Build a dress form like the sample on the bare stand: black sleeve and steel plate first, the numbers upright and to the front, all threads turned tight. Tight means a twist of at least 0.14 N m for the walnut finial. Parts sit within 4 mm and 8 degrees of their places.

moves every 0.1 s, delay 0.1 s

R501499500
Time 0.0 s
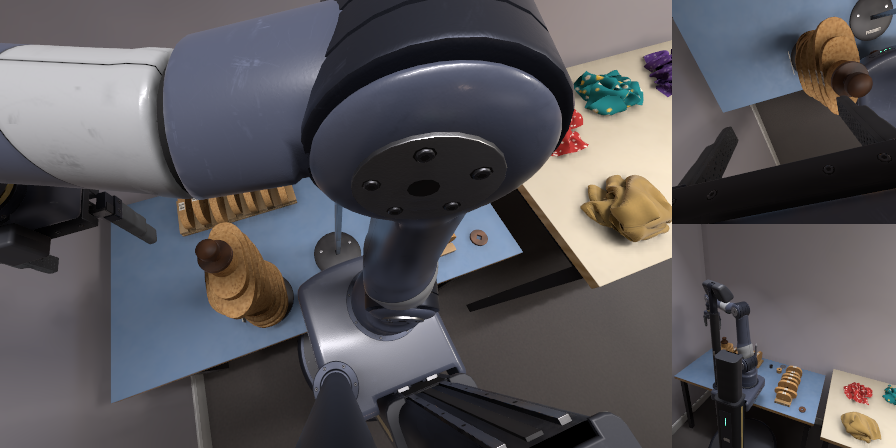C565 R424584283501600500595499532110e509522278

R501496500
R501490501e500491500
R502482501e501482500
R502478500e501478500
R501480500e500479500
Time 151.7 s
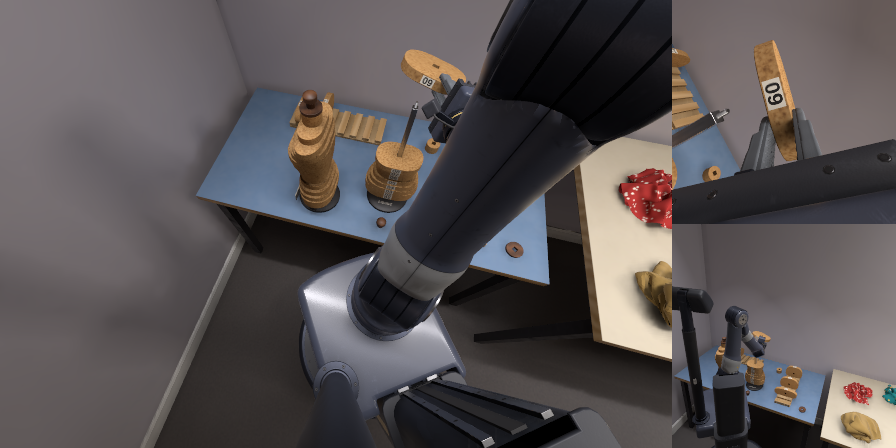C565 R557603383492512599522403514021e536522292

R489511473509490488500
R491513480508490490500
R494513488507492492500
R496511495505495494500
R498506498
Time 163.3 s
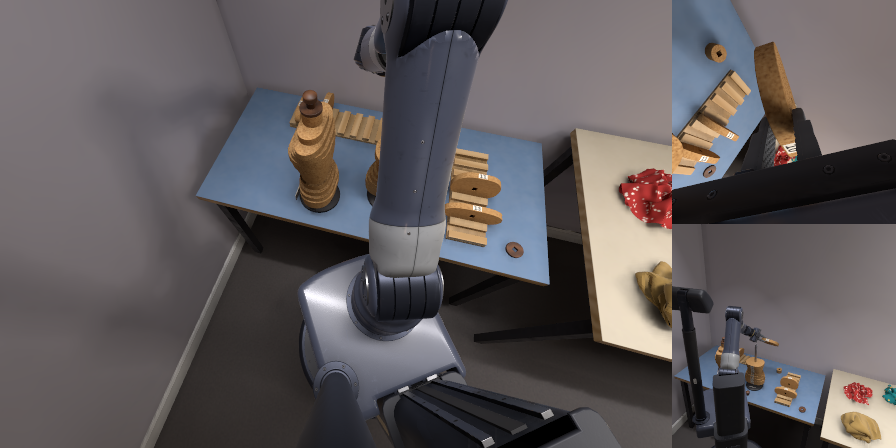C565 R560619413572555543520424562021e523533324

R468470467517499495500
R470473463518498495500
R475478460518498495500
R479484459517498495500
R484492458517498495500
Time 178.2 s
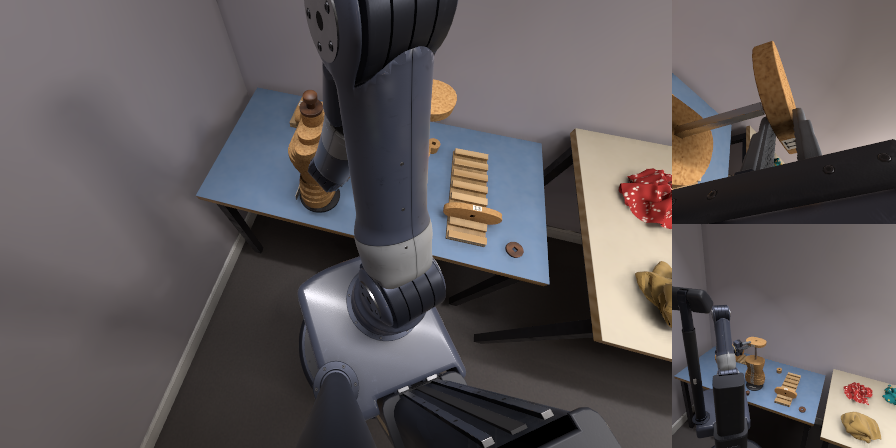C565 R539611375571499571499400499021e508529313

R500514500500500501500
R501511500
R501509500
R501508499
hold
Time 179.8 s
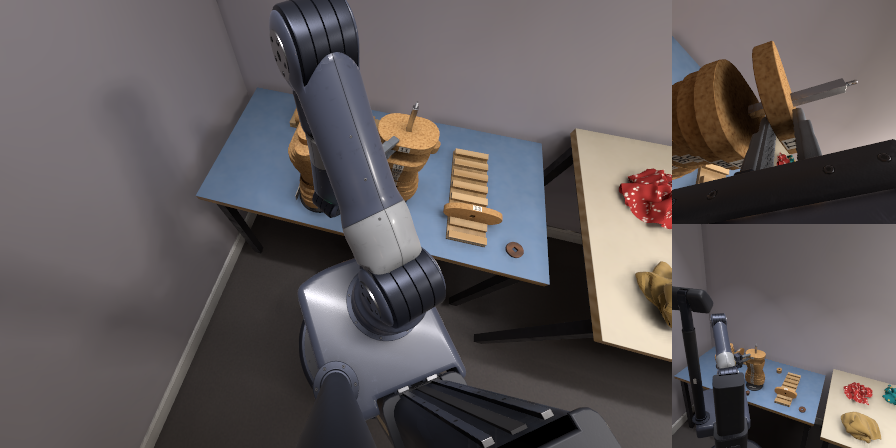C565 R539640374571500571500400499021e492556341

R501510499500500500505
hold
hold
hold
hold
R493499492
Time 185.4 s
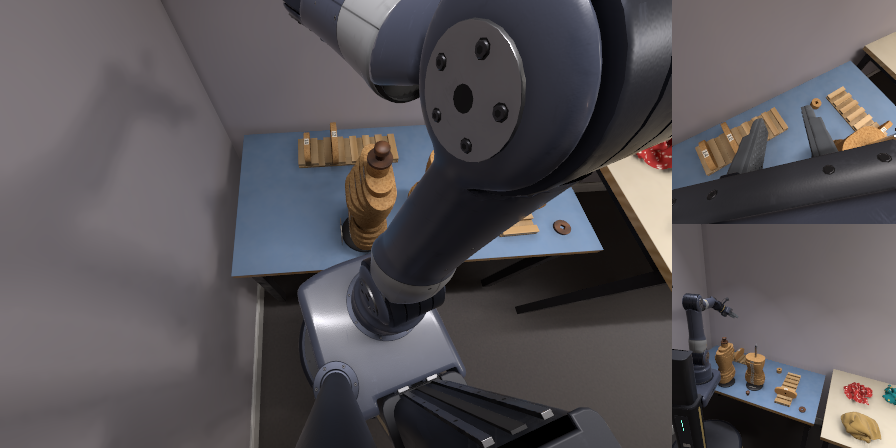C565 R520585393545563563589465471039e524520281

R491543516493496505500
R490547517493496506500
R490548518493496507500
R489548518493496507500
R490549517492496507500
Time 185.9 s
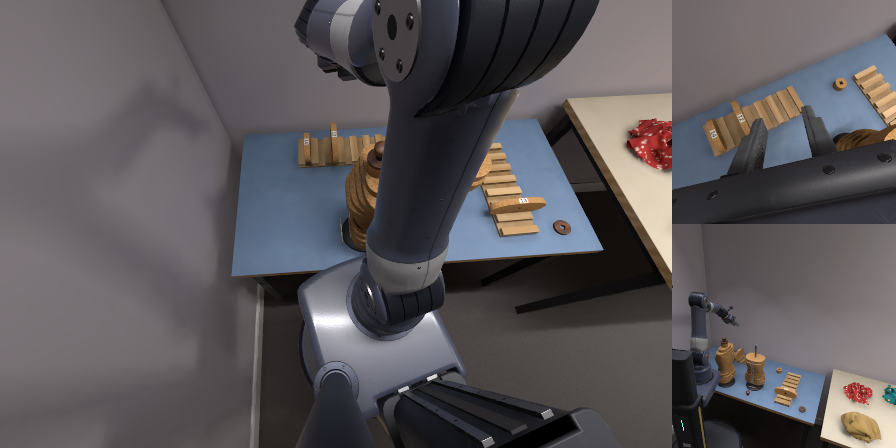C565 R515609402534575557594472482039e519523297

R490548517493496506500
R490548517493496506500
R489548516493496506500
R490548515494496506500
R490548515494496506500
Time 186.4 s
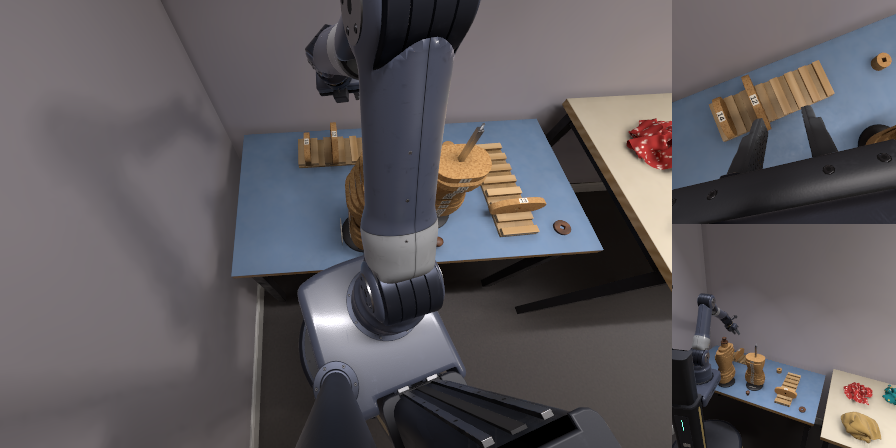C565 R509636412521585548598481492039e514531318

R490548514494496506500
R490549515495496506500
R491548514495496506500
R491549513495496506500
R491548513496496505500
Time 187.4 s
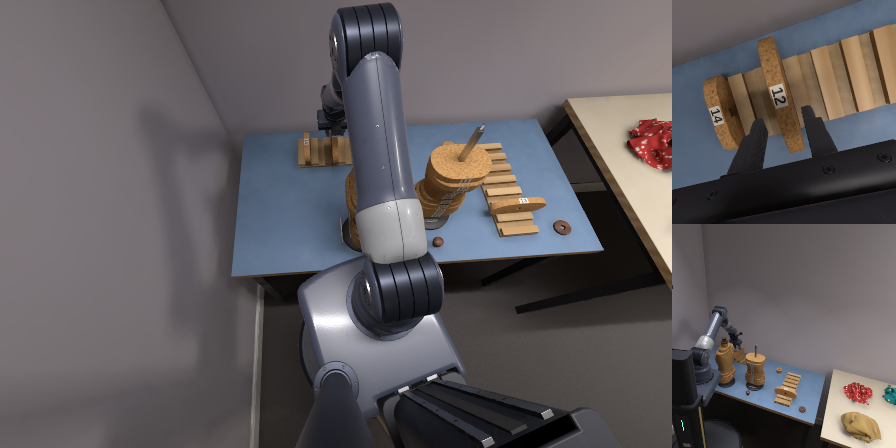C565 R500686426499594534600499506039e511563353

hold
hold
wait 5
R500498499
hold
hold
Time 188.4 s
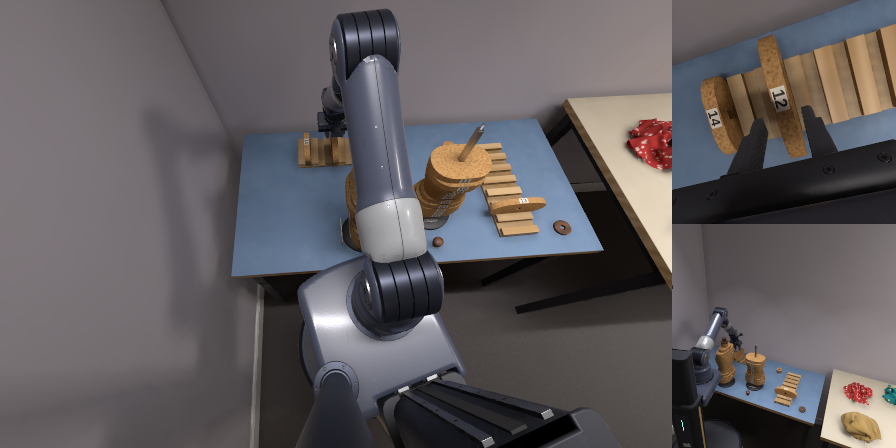C565 R500688427498594534600500506039e511566355

hold
R500509503
R500519506
R500521506
R500514505
R501507502
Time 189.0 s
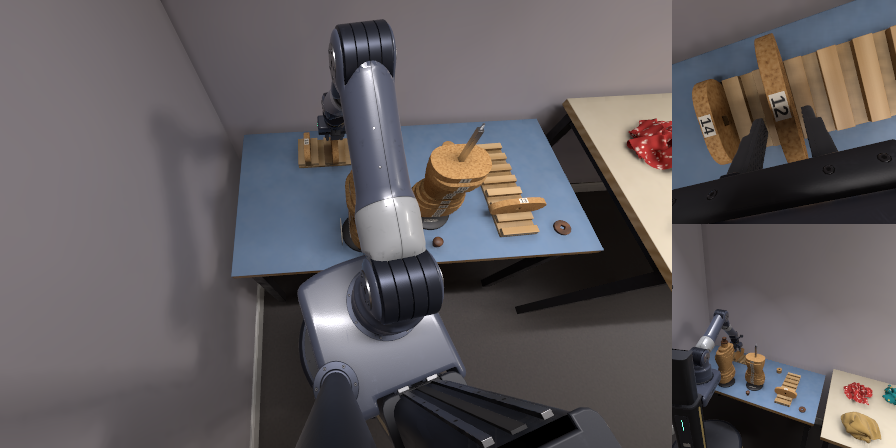C565 R500694429498594534600500507039e510572357

R501502500
hold
R500499499500500500461
hold
hold
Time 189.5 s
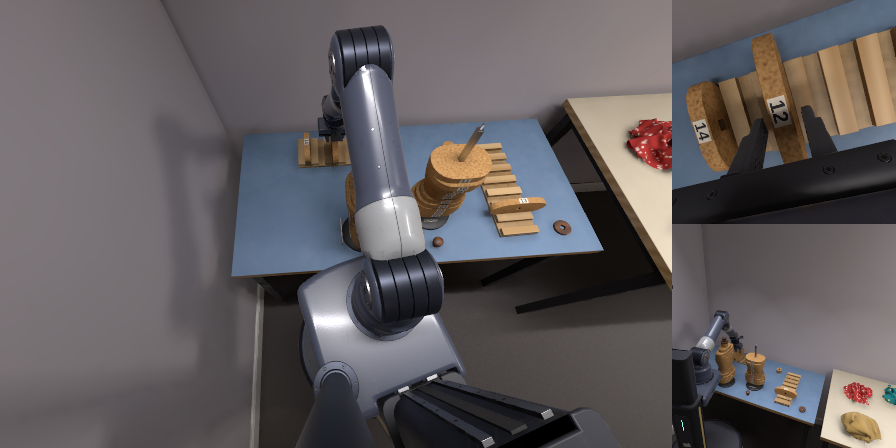C565 R500696429498594534600500506035e510574358

hold
hold
hold
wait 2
R501488499
R502476499501499499500
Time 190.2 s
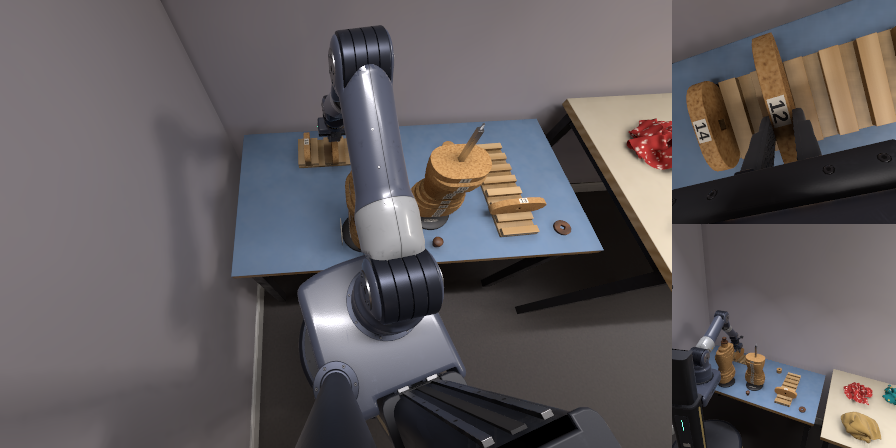C565 R500696429498594534600500507021e510572358

R508467499504495496500
R516465497507491493500
R526460494509489492500
R533458492509489492500
R537457490509489492500
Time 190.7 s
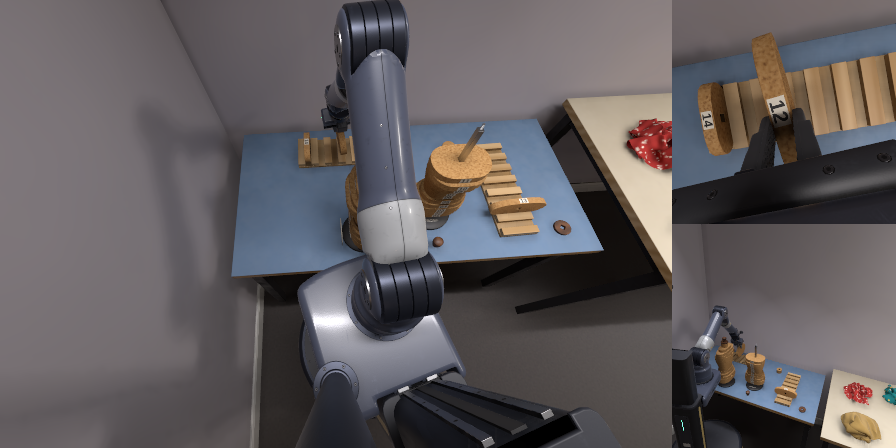C565 R506679428502591542598490517021e513560351

R538460488509490493500
R540461487510490493500
R540462485510490493500
R539462483511491492500
R539462482512492492500
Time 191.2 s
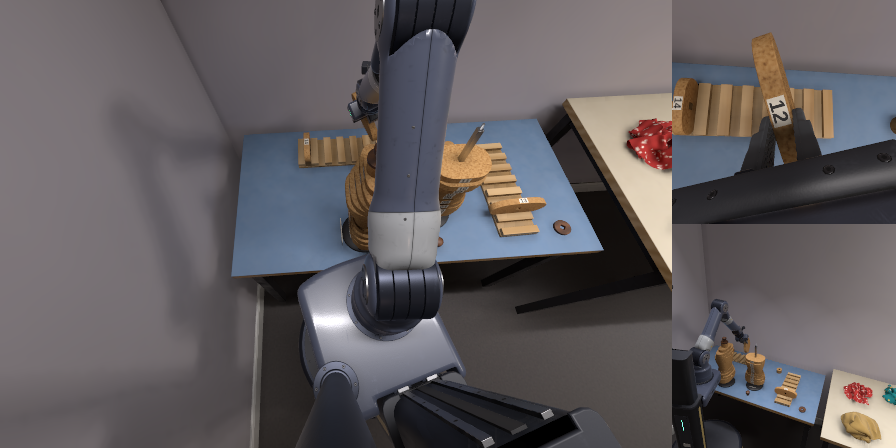C565 R527658422503581558590472533021e525542336

R538463480512492491500
R538463478513492490500
R535463475514493489500
R533464472514494489500
R529466470514494489500
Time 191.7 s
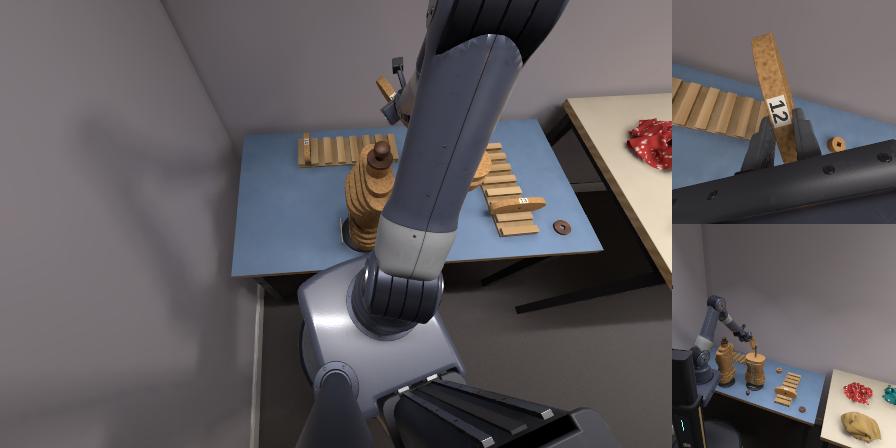C565 R546638410506564576577449537021e533530318

R526467469514493488500
R524467469513492488500
R524467469513492489500
R524468471513491489500
R524469474512490489500
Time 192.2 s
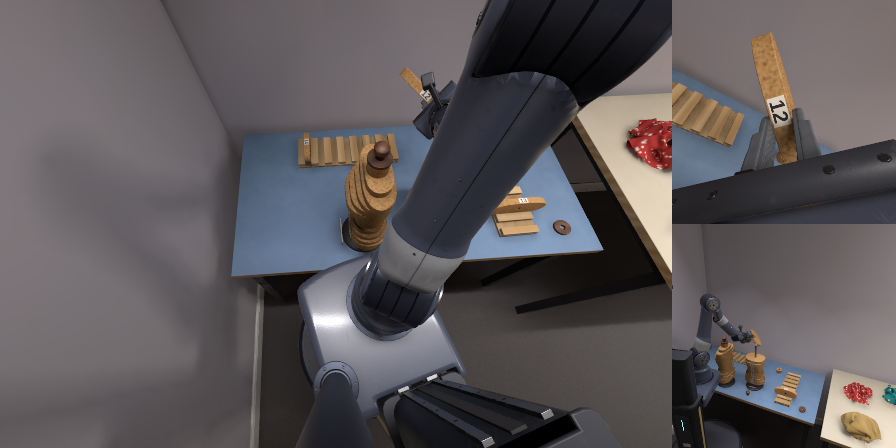C565 R560620393505542591559425531021e537524300

R525471476512490489500
R525473475512489489500
R525476473511489489500
R524480472511489490500
R523486471511488490500
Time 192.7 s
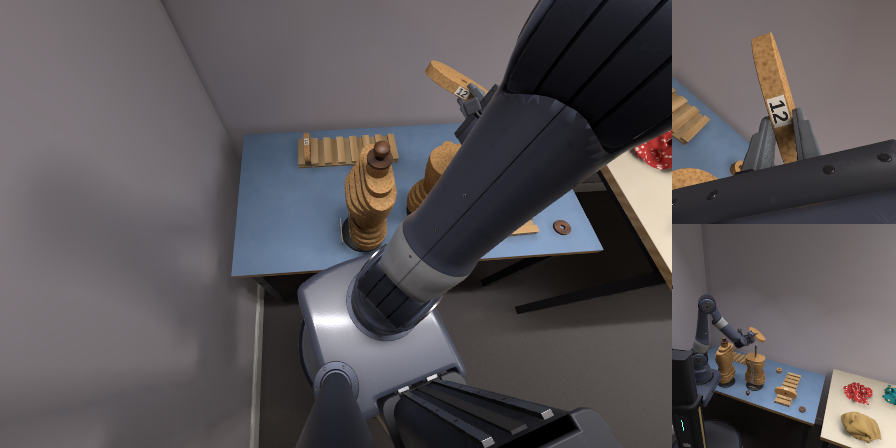C565 R573605379493521597536409523021e541522291

R522491470510487489500
R520499471510487489500
R517507474510488490500
R514515480510488490500
R509519487509489491500
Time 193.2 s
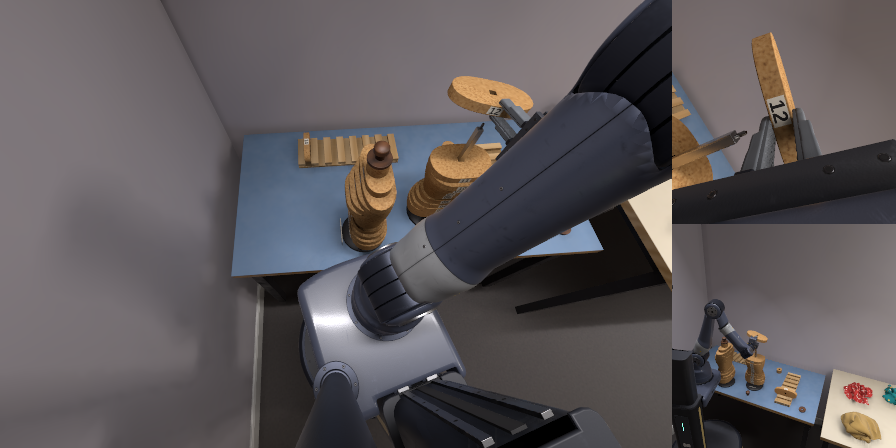C565 R584602363472507596513401511021e557527290

R504519493507491493500
R501515497505493495500
R499508500502497497500
hold
hold
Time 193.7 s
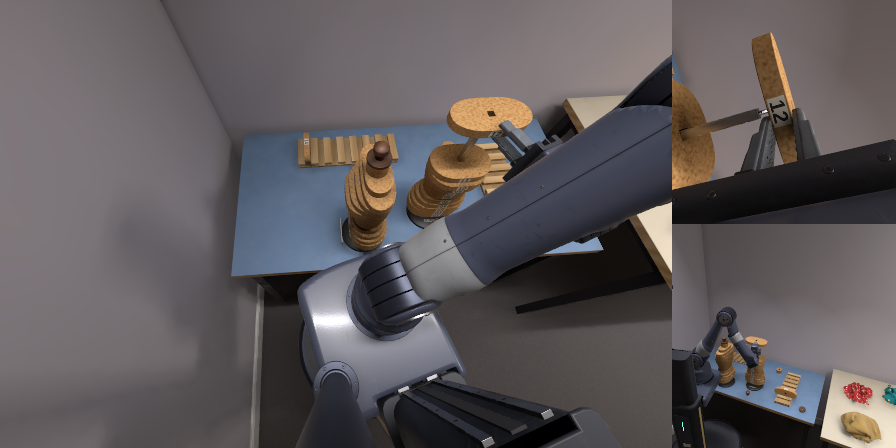C565 R586610358459500591501400501021e572535293

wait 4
R499500501
hold
hold
hold
R500507500
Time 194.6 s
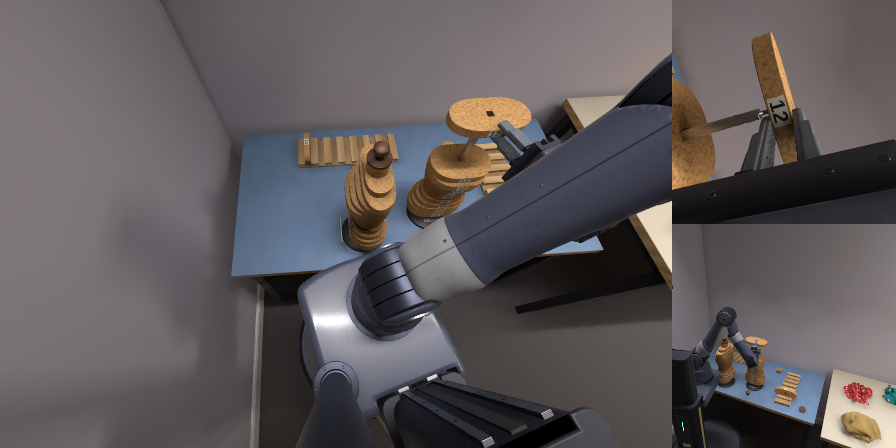C565 R586610359459501591500400501021e572535293

R500515500501500500500
R500515500
R500512499
R499510499
R499509500
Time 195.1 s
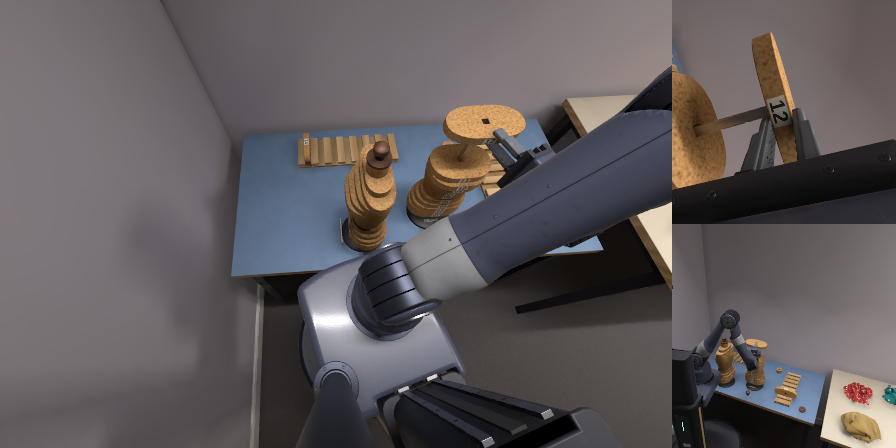C565 R586616359459500591500400500021e578539295

R500508500
hold
hold
R500509500
R500520500
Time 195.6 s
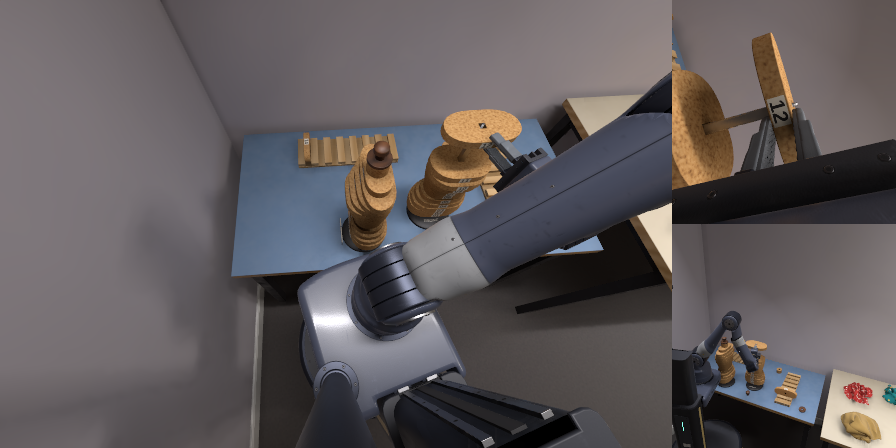C565 R586619358459500591500400500021e580540295

R500528500
R500531500
R500527500
R500523500
R500518500
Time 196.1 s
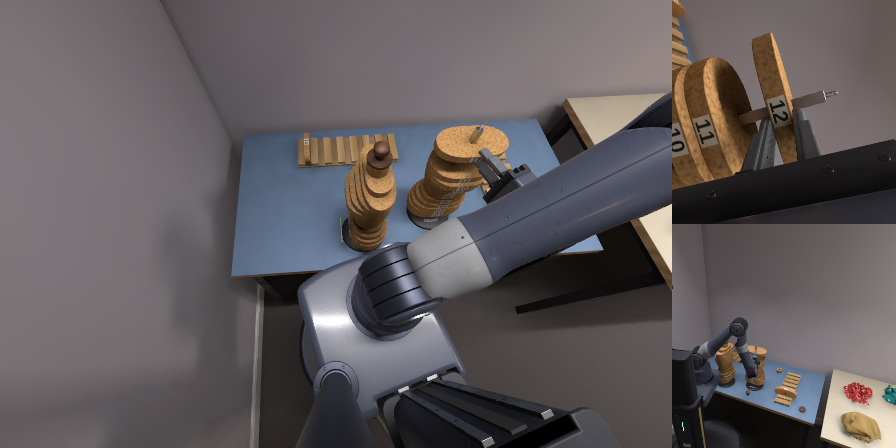C565 R586633359459500591500400500021e591552300

R500514500500500500510
R500508500500500500505
hold
hold
hold
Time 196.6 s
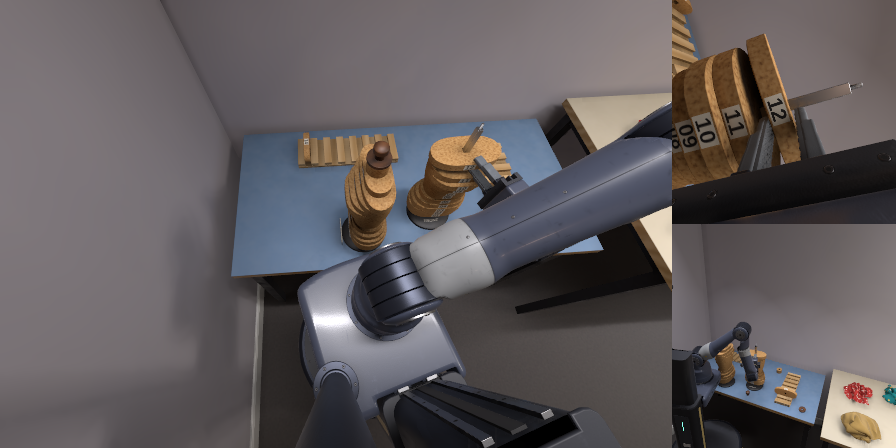C565 R586638359458500591500400500026e594556300

hold
R504500489
R509500479499501500513
R511501476497503499500
R511502480495505496500
R513508485492509493500
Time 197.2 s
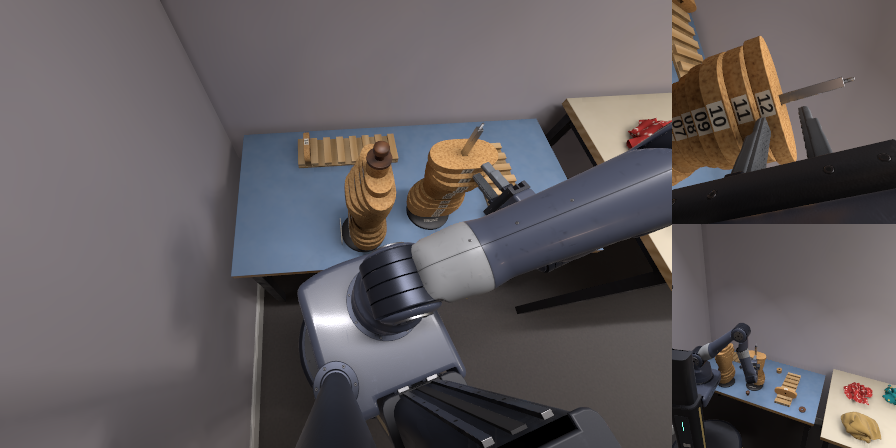C565 R589638352460501592500400501037e595555295

R516509488490511492500
R516512493488512491500
R517514496488513490500
R517515499488512491500
R518517501488512491500
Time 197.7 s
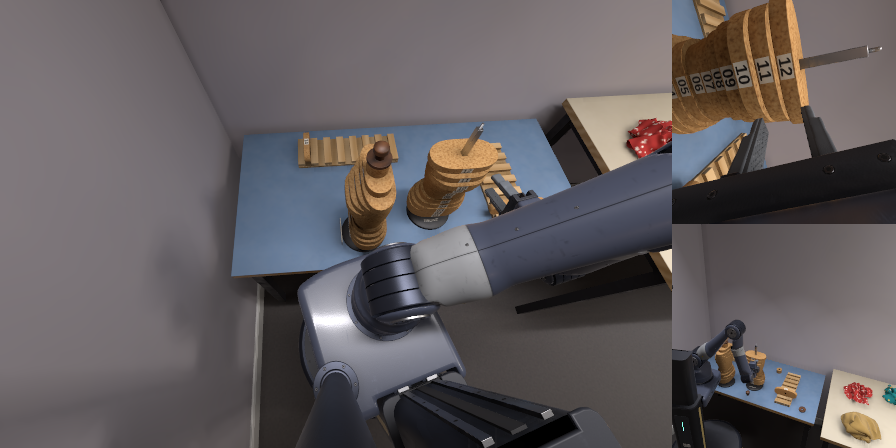C565 R598644346481523595487403521039e590548288

R517518502488512491500
R517518503488512491500
R518519503487512491500
R519521504487512491500
R520521505487512491500
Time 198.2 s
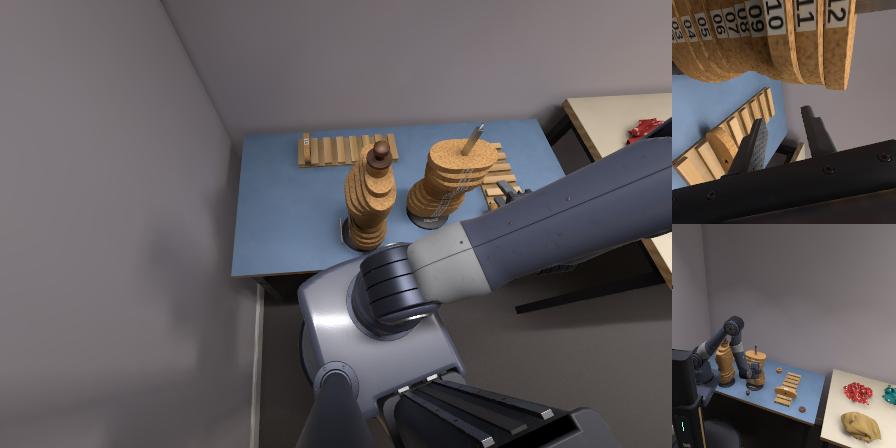C565 R608654347507545589479414546039e586545292

R520521505487512491500
R521521504486512492500
R522521504485511492500
R523521505485511493500
R524521507485510494500
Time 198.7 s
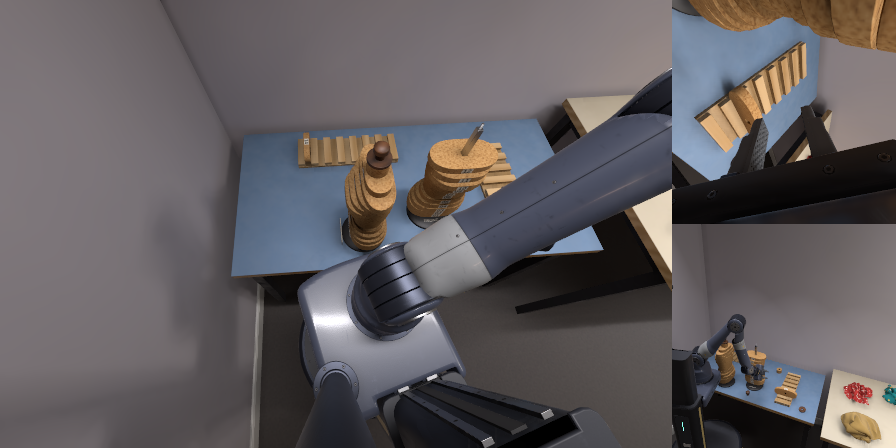C565 R619666349533563571479432570039e584546302

R524519509483509496500
R526517511482507498500
R527515513482505501500
R527514514482503503500
R527512514481502504500
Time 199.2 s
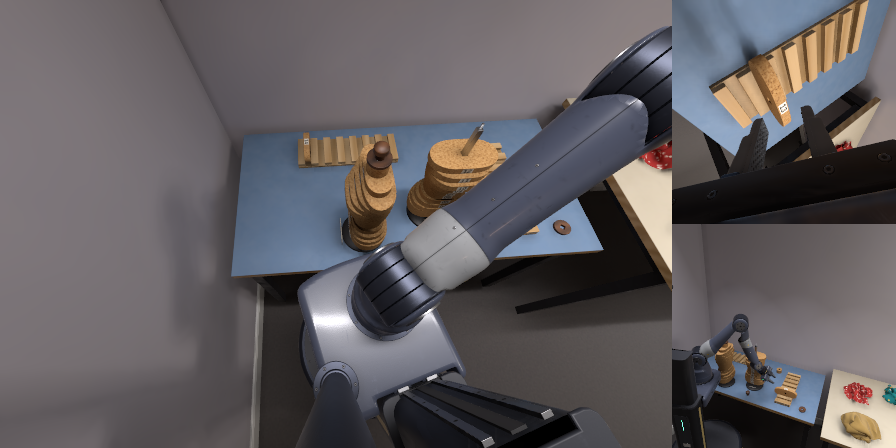C565 R633676354545579543488458590039e583551314

R526512513482502506500
R525513513483501508500
R524515513483500510500
R520517510486499511500
R515518507489498512500
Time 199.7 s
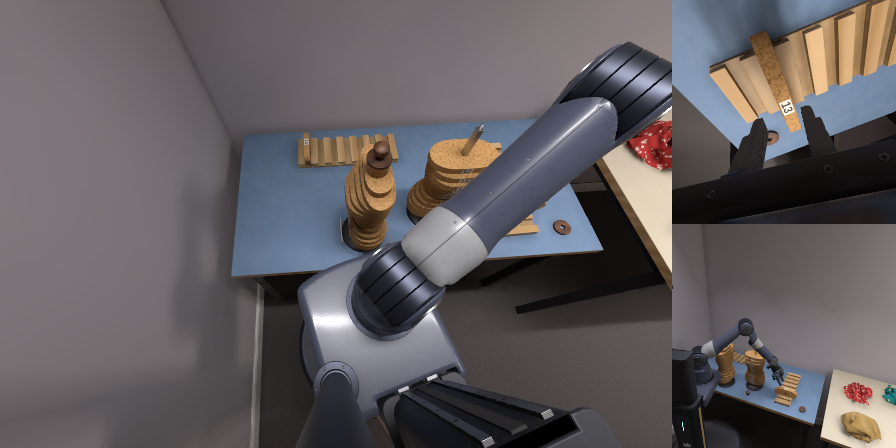C565 R647684362534593513493489599039e586562324

R509516504492498511500
R505513502495499508500
R502507500498500504500
R500502499
hold
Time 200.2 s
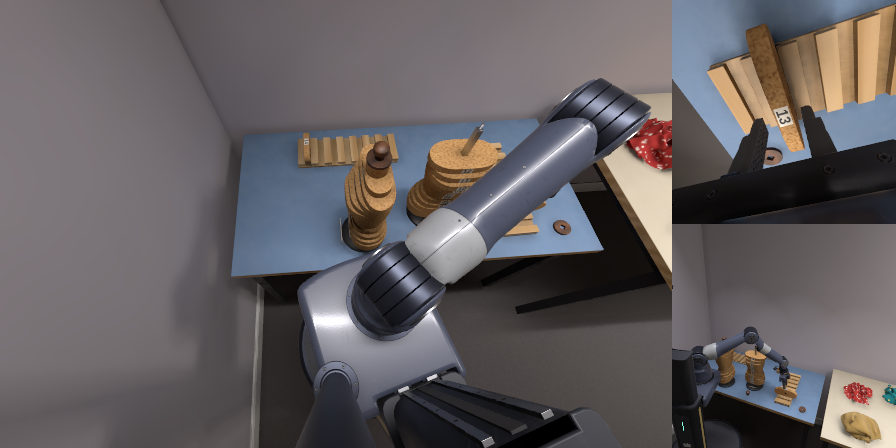C565 R652692364517599501491500600039e592575327

hold
hold
hold
R499499499
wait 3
R501509499
R503519498
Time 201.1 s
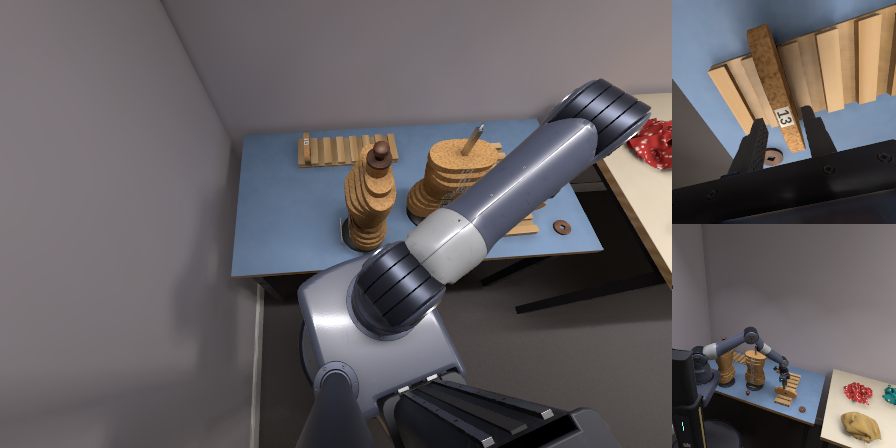C565 R652692364517598501491500600039e593575327

R504521498
R503516499
R501508500
hold
hold
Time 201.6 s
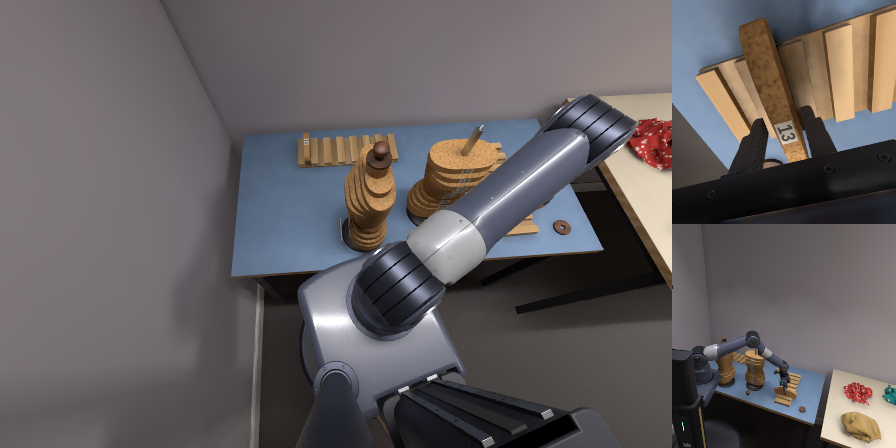C565 R654701363517599501491500600039e595582328

R499499499500500500461
hold
hold
hold
hold
hold
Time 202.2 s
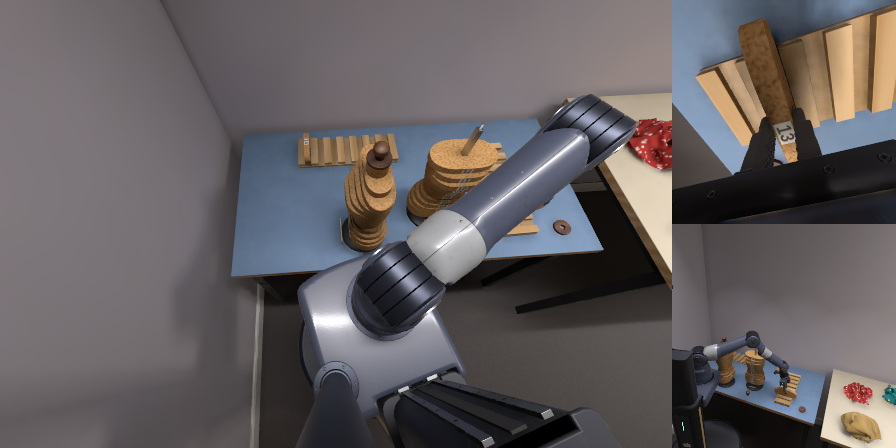C565 R654701363517599501491500600021e595582328

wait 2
R499488500
R499477500501500498500
R498470502504502495500
R495469504508504492500
R490465506511505489500
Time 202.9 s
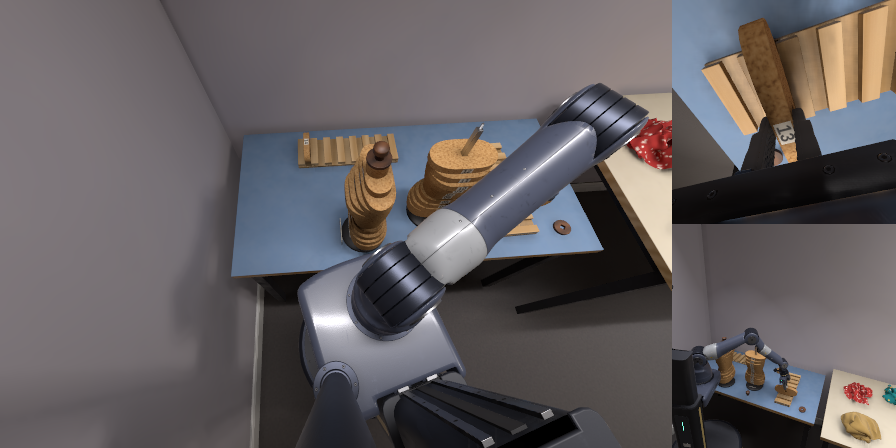C565 R653693364520598503492498600021e593575327

R486461508513506488500
R483458509514506489500
R482458509515505491500
R480457510517504492500
R479457509517503493500
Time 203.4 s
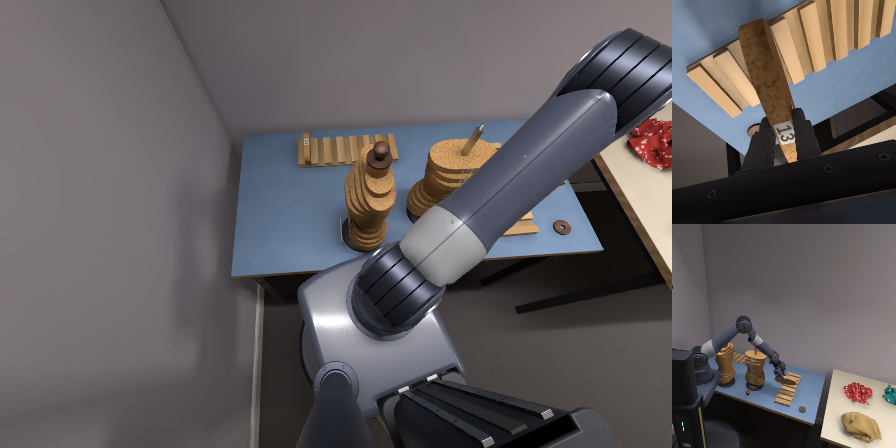C565 R647672368541588523500475597021e581554322

R479457508517502494500
R478457508517502495500
R477458508518502495500
R475457509519501496500
R474457508519499497500
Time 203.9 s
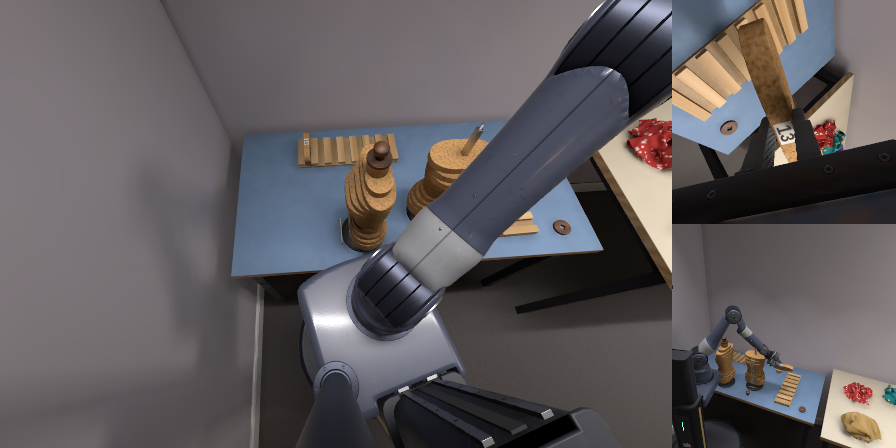C565 R635649373552571547500445584021e567539313

R473457506519499498500
R471457504518498499500
R469457503518497499500
R468458500518495500500
R467459497518493502500
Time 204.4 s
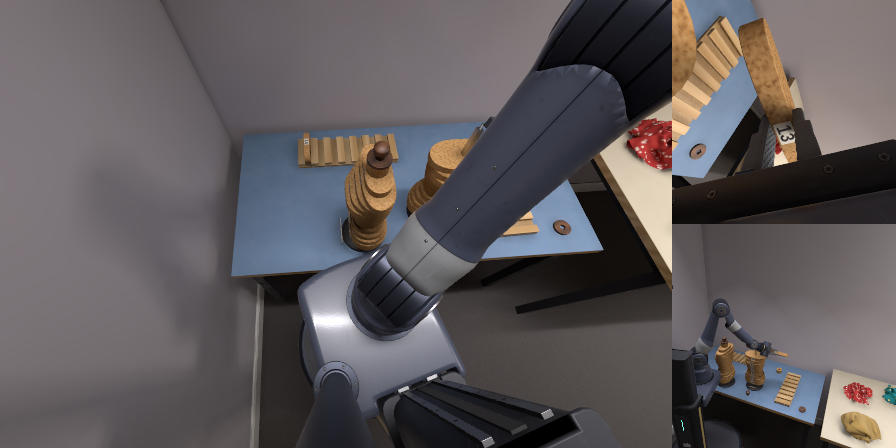C565 R620626376553549569496420560021e553528303

R466460494518492503500
R466464492517491503500
R465470488515490504500
R465477483515489504500
R465488480514488504500
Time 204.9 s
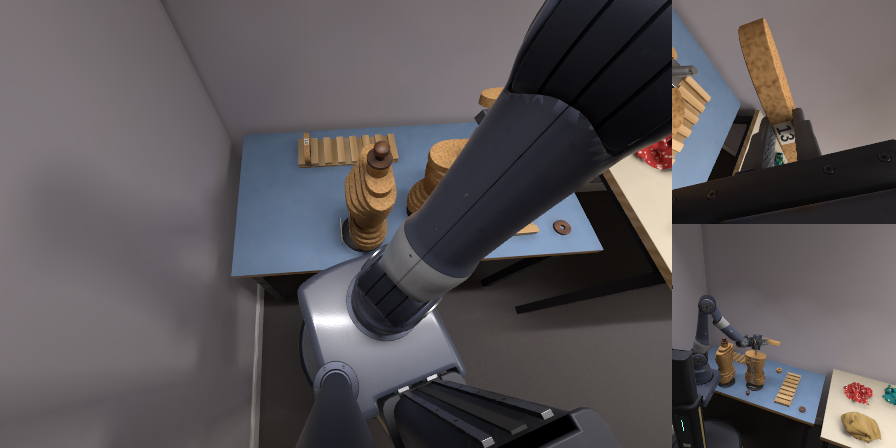C565 R602606373539526588494405531021e540522289

R465497478513487504500
R469507480512487504500
R475514483511487504500
R485517490508490504500
R492516495506493503500
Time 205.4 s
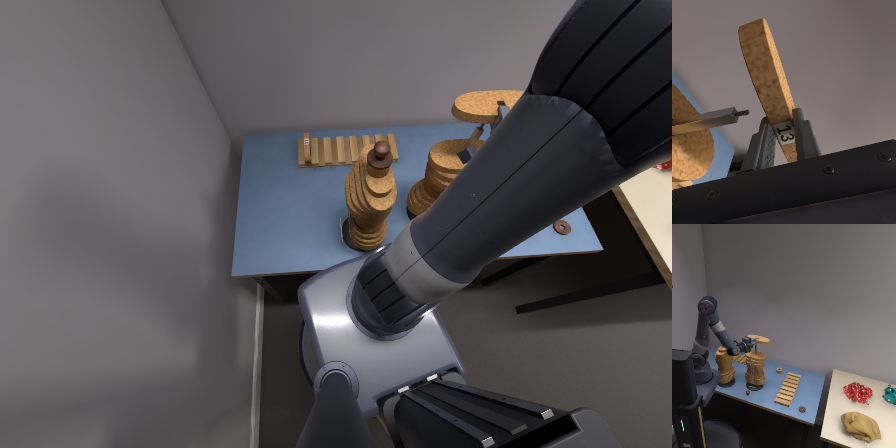C565 R584605362516506598497400506021e547523289

R497510499
R499504500501499500500
hold
hold
R501500500
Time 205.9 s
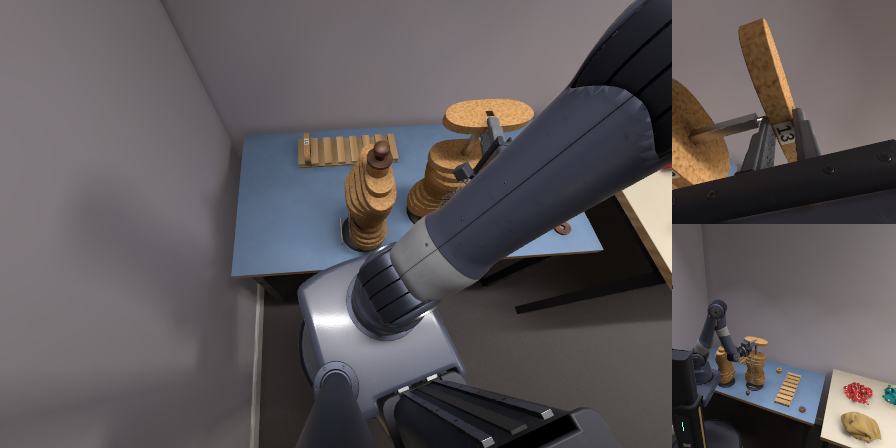C565 R581610361510501600500400501021e557527293

hold
R501501501
R501501501
hold
hold
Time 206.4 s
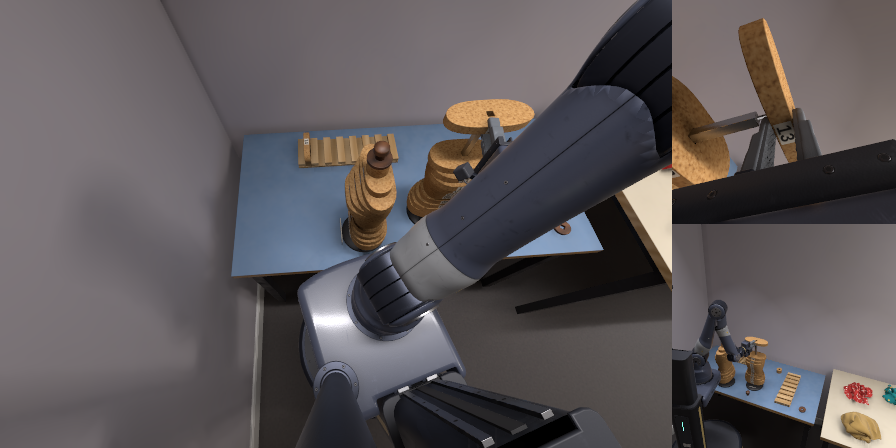C565 R582610361510501600500400501021e557528294

R500508500
R500515500500500501500
R500515500
R500512500
R499510500
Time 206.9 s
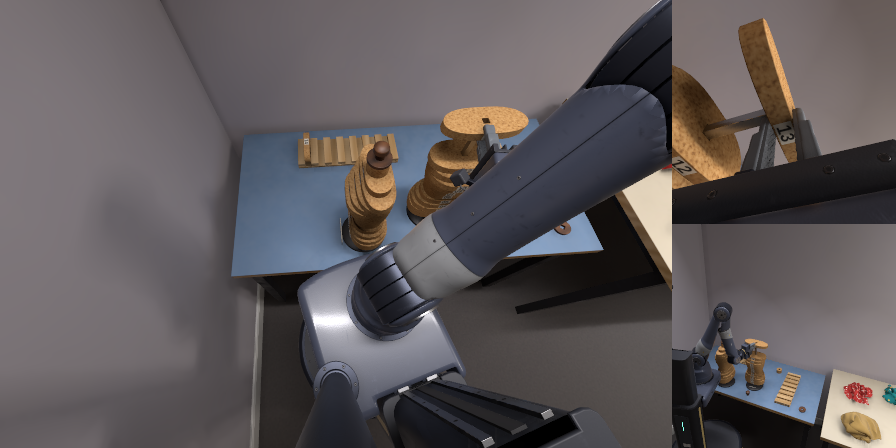C565 R582615361510501599501400501021e564531297

R499509500
R500507499
hold
hold
R500511500
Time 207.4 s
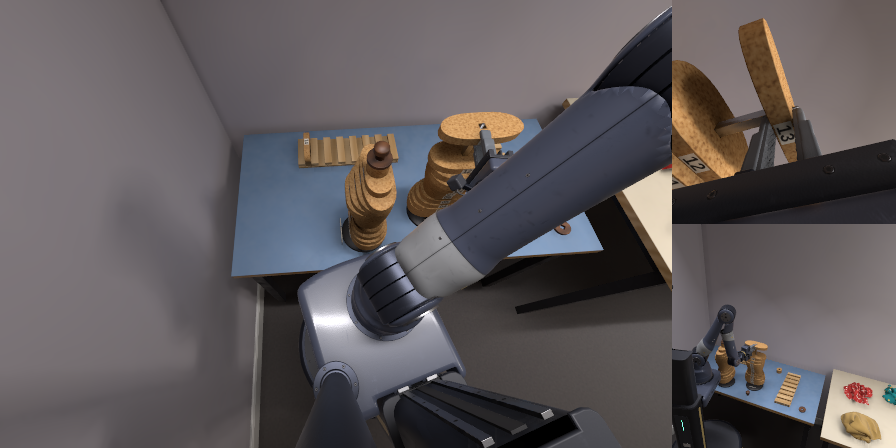C565 R582619361510501600501400501021e569534299

R500523500
R501528500
R500525499
R500522499
R500517500500501500510
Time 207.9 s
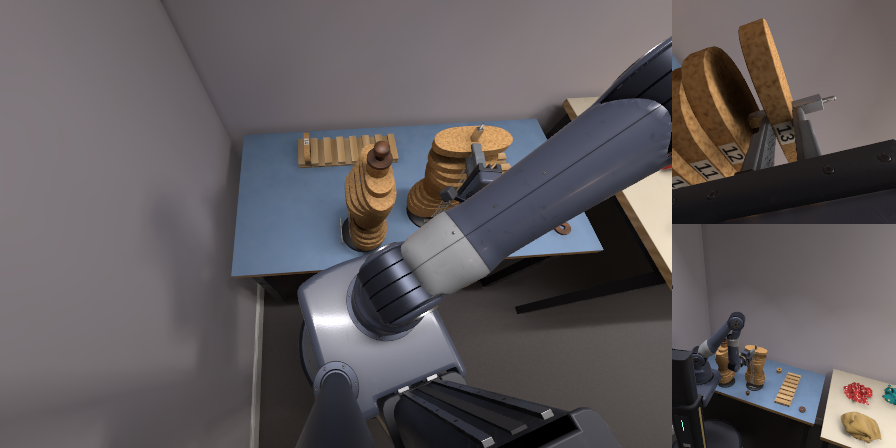C565 R582631361510501600501400501021e581545305

R500509500500500500505
R500503499
hold
hold
hold
R499500489
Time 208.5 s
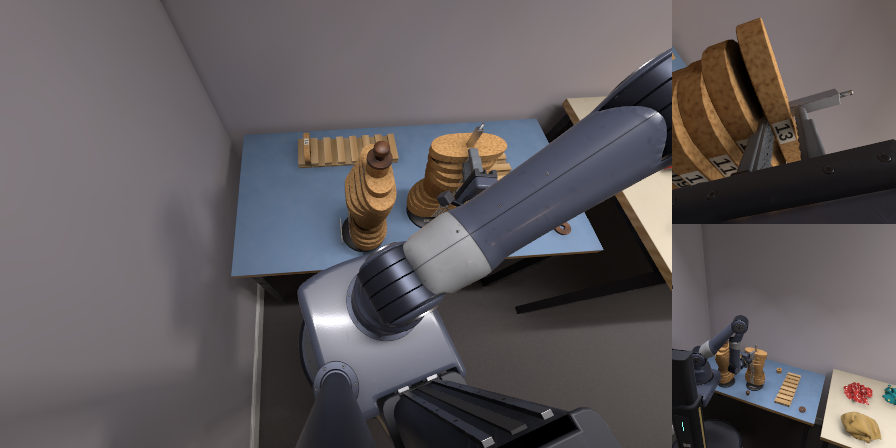C565 R582634361509501600501400500026e586550308

R498499478500501501513
R499497474498503503500
R503493480495504504500
R511484490491506507500
R519472502490508509500
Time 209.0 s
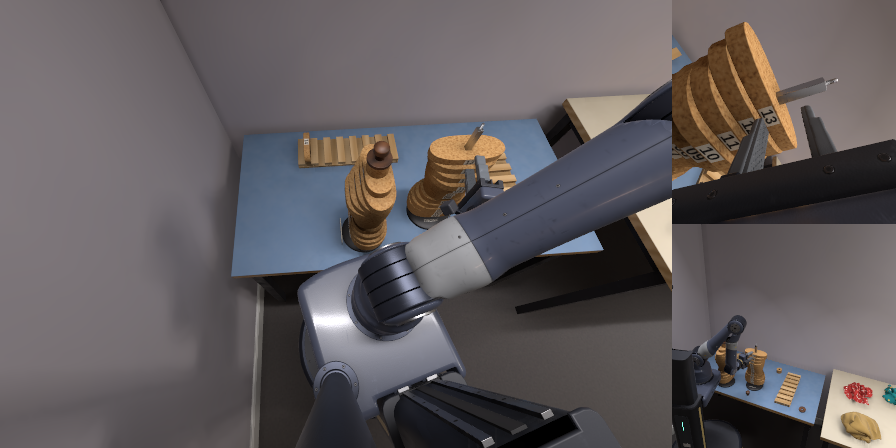C565 R583632352514505599506400504039e586547299

R521463514490509509500
R522461522491510509500
R520461528492510509500
R515463532493509509500
R507468535492509509500
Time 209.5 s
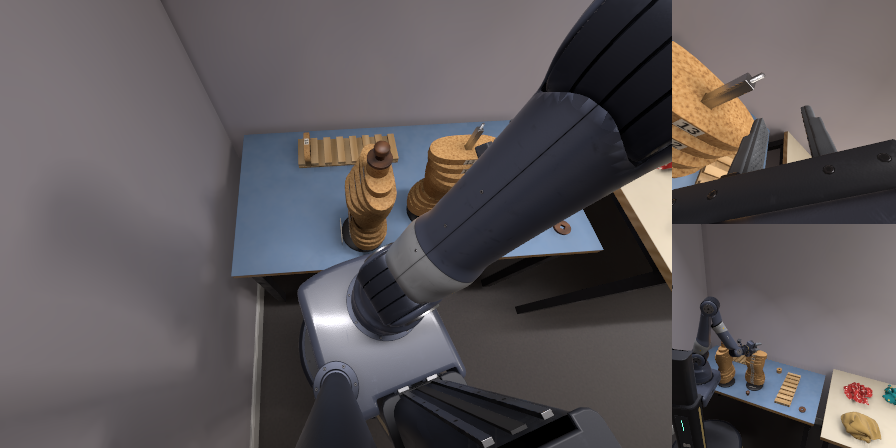C565 R595612362528525593524405518039e548524289

R497475537491509510500
R485484539491509511500
R474494539490508511500
R466506536490507512500
R461513533490506512500
